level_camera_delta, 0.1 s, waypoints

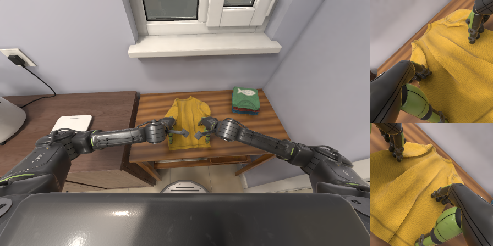R 98 582 313, -6 100 0, -27 -1 96, 91, tips 15 -5 125, 21 102 125, 4 101 126, -13 101 122, -28 101 104. L -65 581 315, 6 100 2, -11 2 -99, 93, tips 16 7 125, 21 -101 126, 4 -101 125, -12 -101 122, -28 -99 105. Base. Head 0 57. Camera 598, 0 84 54, 100 0 0

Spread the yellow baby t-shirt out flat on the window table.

R502502500500501501499t500501500i500500500m500500500r500500500l500500500 L497502500502500500498t499497500i500500500m500500501r500500500l499499499 B500500500
